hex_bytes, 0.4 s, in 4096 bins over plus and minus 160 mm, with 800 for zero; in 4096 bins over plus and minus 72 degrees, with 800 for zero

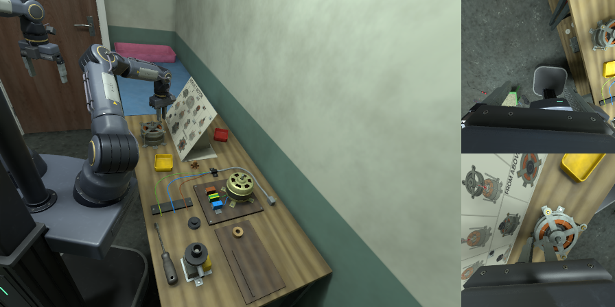R -242 652 1053, 0 100 -1, -61 -1 -79, 20. L -628 440 885, 0 100 0, 100 0 -9, 110. Base. Camera 780, 11 61 78, 98 -18 0

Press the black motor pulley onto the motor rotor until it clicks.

97E8D6817805803484D20800800800800800800000800800800
